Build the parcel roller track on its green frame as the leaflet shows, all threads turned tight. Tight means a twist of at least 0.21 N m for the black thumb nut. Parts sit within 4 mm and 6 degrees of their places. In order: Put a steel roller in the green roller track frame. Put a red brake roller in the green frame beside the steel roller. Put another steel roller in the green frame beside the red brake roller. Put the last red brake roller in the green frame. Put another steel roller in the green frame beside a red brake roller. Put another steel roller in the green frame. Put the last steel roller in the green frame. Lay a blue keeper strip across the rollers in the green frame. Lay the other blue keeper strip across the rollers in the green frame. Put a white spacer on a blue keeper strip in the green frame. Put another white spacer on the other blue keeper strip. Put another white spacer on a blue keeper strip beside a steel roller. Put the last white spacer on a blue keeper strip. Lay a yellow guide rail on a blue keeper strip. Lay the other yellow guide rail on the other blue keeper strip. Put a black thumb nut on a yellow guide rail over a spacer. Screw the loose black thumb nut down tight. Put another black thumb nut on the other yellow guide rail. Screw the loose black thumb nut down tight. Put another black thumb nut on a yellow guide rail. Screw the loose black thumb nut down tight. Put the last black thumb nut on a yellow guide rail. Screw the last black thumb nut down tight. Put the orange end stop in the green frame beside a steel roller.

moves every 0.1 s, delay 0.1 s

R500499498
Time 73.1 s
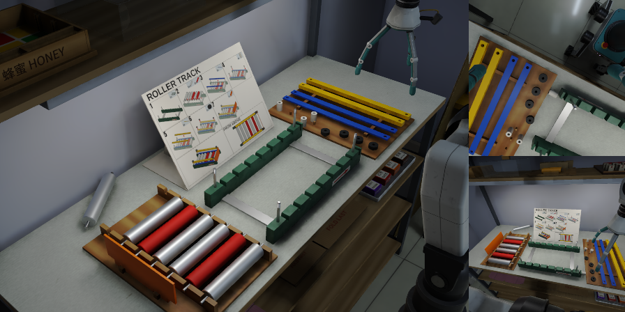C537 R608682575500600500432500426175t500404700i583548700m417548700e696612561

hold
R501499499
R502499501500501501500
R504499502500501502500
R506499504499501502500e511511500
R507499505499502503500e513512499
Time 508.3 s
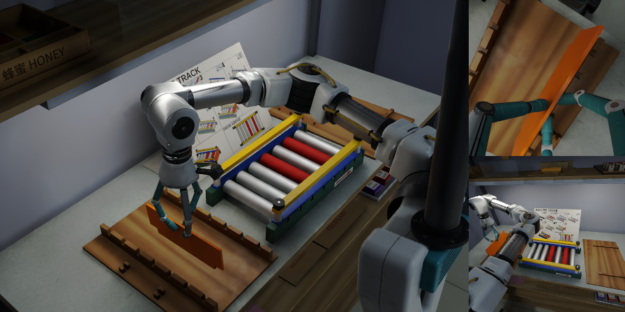C537 R471713460499600500436499424013t500496698i515509700m485509700e540655514

R564476532e563480535
R558472538e566476530
R552468545e568479526
R549467549
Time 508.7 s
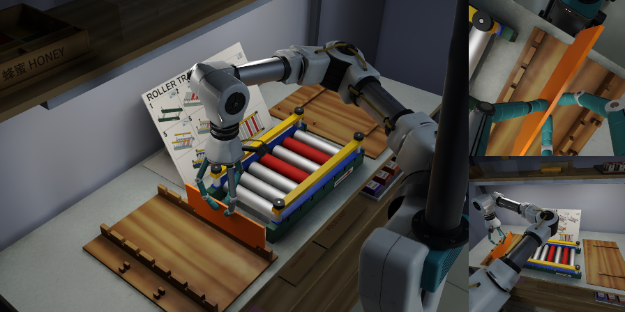C537 R493706470498600499436498424013t500496698i515509700m485509700e562648527

R549473553499501499500
R550482556
R551490558
R552495558
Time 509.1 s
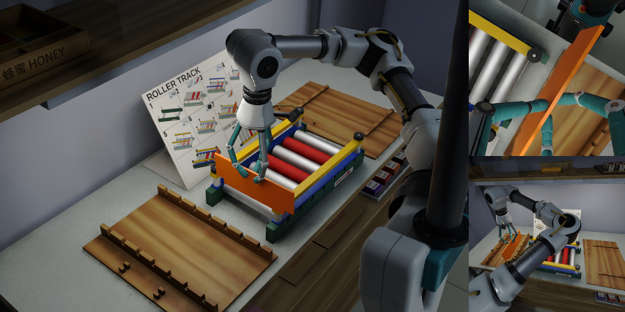C537 R510696488498600498435497424013t500496698i515509700m485509700e585645534

R552497558500500500500
R551499558
R551499559
R552499558
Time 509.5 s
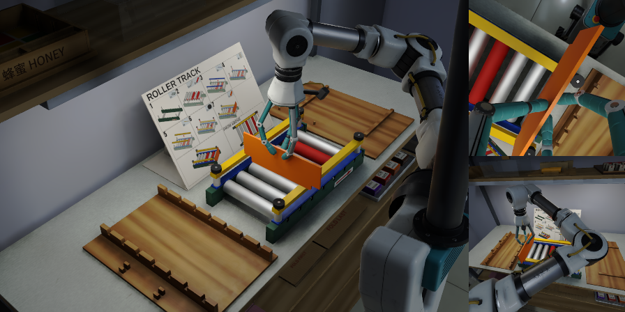C537 R528696508497600497435496424013t500496698i515509700m485509700e610650536

R552498558500501500500
R552498558
R552498558
R552499558
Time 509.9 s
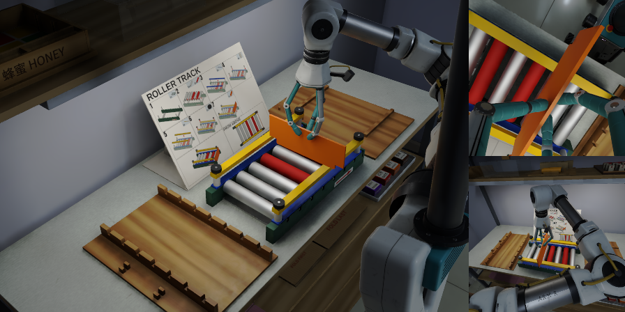C537 R545696528497600497434495425013t500496698i515509700m485509700e630655533

R552498558
R552498559500500500500
R551498558
R550499557
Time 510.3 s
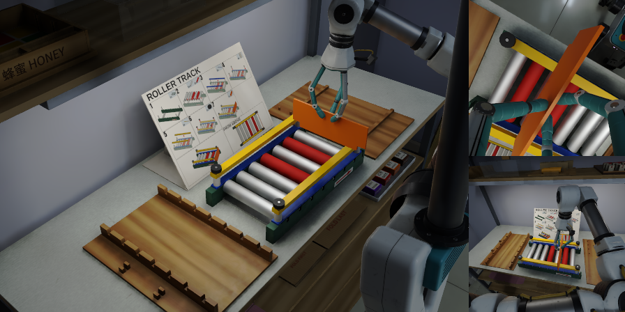C537 R563696548497600496434495425013t500496698i515509700m485509700e644658528

R546498552
R541499546501500500500
R533503537
R525509529501501500500
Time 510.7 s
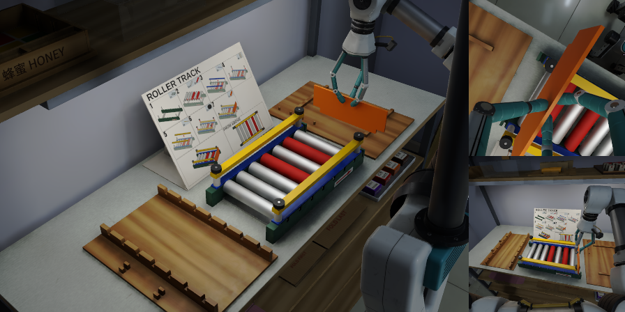C537 R579696567496600495434494425013t500496698i515509700m485509700e650660525

R513519519
R502529512
R490536510
R481537512
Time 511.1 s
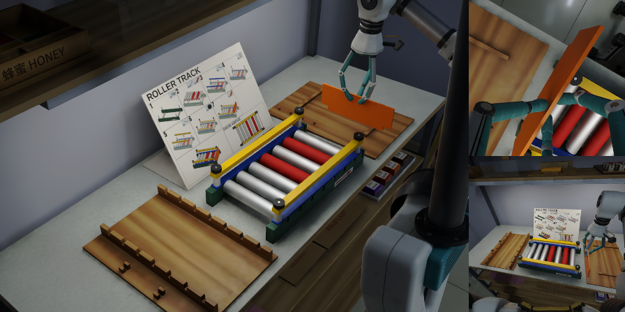C537 R585702575496600496434494425013t500496698i515509700m485509700e651661524

R475534516
R472529517
R475523515
R481517512
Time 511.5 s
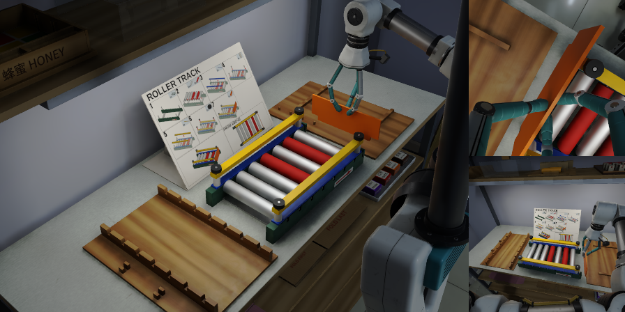C537 R578714581496600496434494425013t500496698i515509700m485509700e647662526

R489509506e491494505
R495503502e497491502
hold
hold
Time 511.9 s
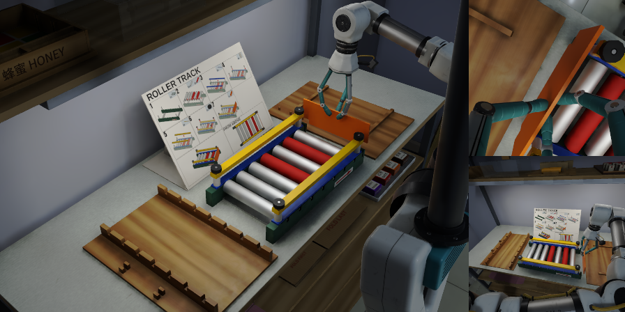C537 R573719584496600496434494425013t500496698i515509700m485509700e642661528

hold
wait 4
R500497498
hold
hold
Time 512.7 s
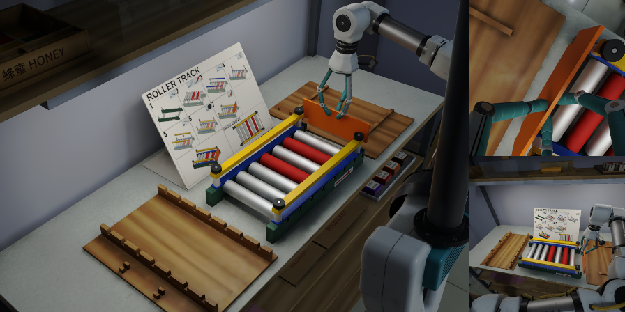C537 R573719584496600496434494425013t500496698i515509700m485509700e642660528

hold
R498502496498500503500
R497506494496500505500
R497510492494500506500
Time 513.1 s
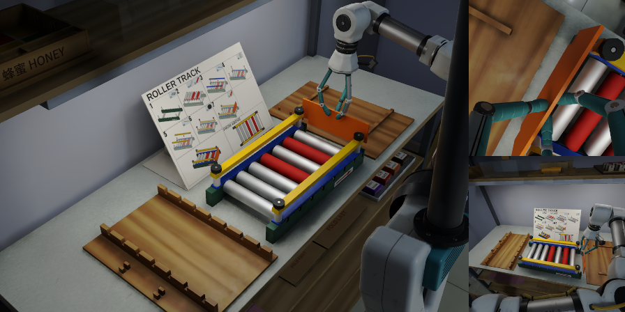C537 R573719584495600495434493425013t500496698i515509700m485509700e643660528

R497509492494500506500
R498506494
R499502496498500503500
hold
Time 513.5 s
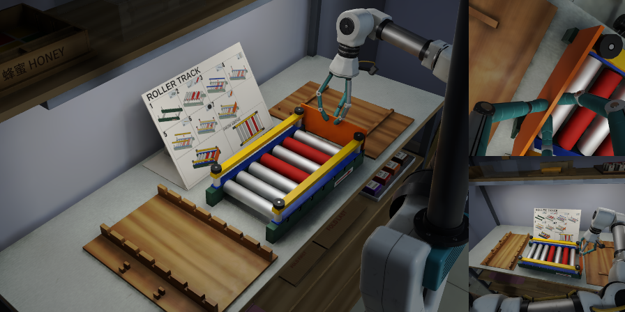C537 R571723582489599489435484426013t500496698i515509700m485509700e644662528

hold
hold
R499500498
R499503498500501499500
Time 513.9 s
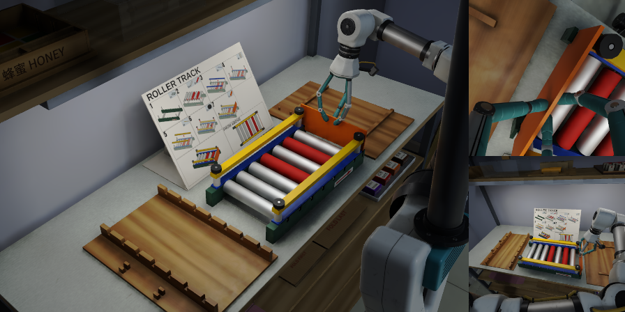C537 R571723581488599489435483426013t500496698i515509700m485509700e644662527

R499506498
R499507498501500499500
R499507498
R499507497502500499500
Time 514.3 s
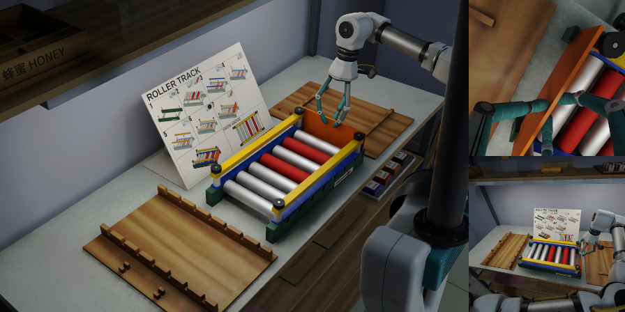C537 R571725581489599489434484426013t500496698i515509700m485509700e644662528

R499507497
R499506497502500499500
R500504498501500499500
R500501498
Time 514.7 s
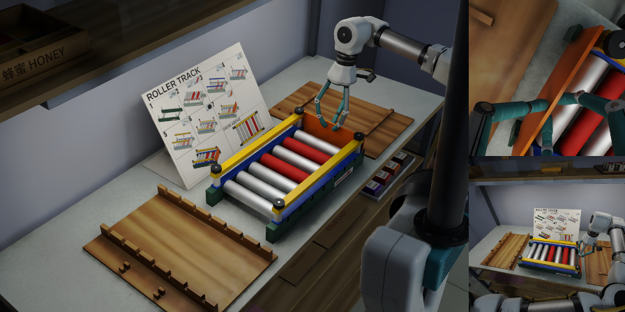C537 R570728581490599491434486426013t500496698i515509700m485509700e644663527

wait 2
Rt500504499i500499500m500500499
R500497498t500501500i500499500m500500499
R500490498t500499500i501500500m499500500
R500480498t500499500
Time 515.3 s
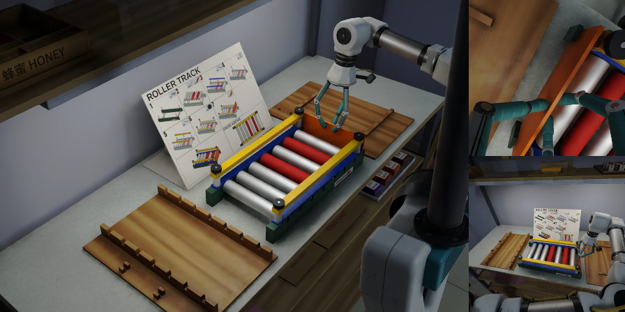C537 R571729581490599491434487426015t500495698i516510700m485511700e644663528

R502464496501500500500t500499499i502500499m498500500
R505453493502500499500t500498500i502501500m498501500
R511446487503500497500t500491500i505503500m495502500
R517446482504500495500t500483501i509505500m492504500
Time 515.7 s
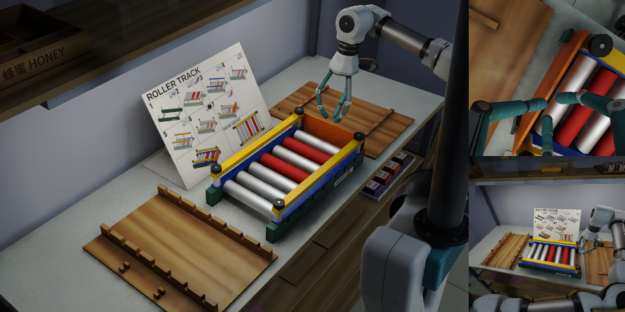C537 R571717580491599492434488426020t500493698i518511700m482511700e644662527

R521453478505500494500t500484501i507504500
R522463477505500494500i503501500m498501500
R520474480504500494500i499499500m502499500
R515483484503500496500i497498500
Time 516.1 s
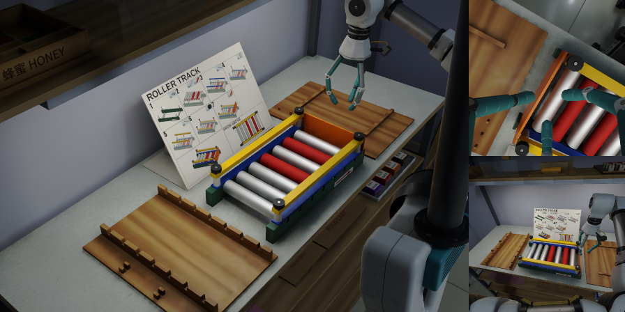C537 R578703574497600498433496426042t500475699i525514700m476514700e648660525

R509490490502500497500
hold
hold
hold
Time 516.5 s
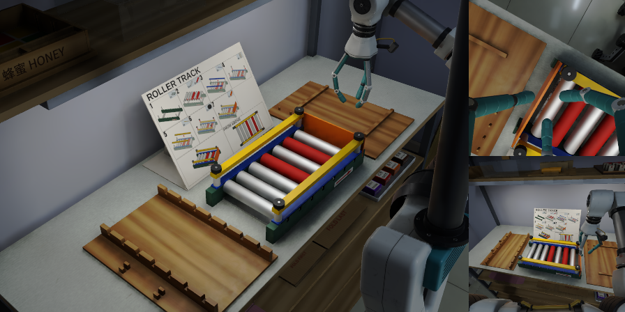C537 R582699571500600500433500425038t500475699i522513700m478513700e650660524

hold
hold
R500499498
hold
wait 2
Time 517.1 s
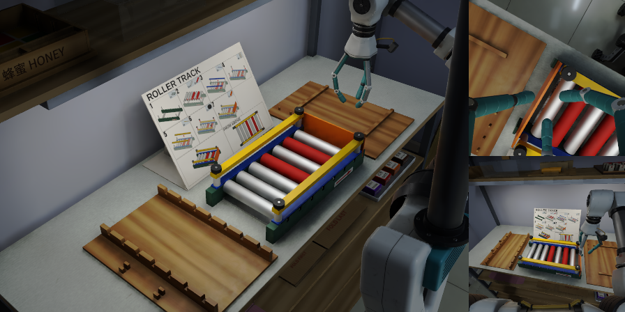C537 R582700571500600500433500425038t500475699i522513700m478513700e650660524

hold
hold
hold
hold
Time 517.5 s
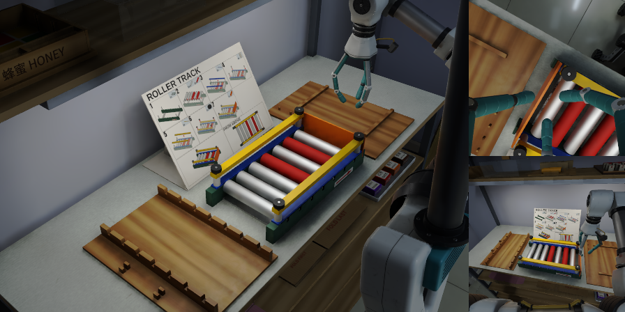C537 R582700571500600500433500425038t500475699i522513700m478513700e650660524

hold
hold
hold
hold
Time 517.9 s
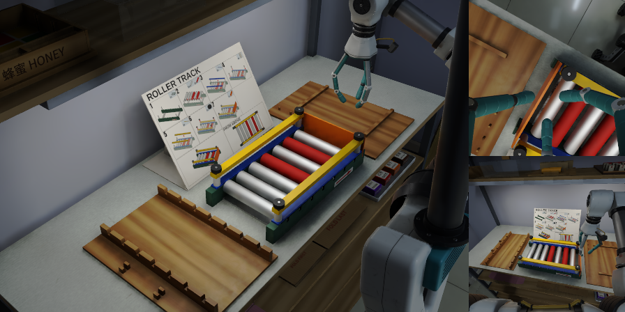C537 R582700571500600500433500426038t500475699i522513700m478513700e650660524

hold
hold
hold
hold
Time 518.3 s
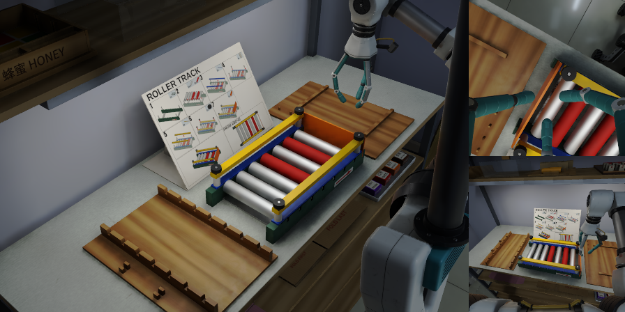C537 R582700571500600500433500426038t500475699i522513700m478513700e650660524

done
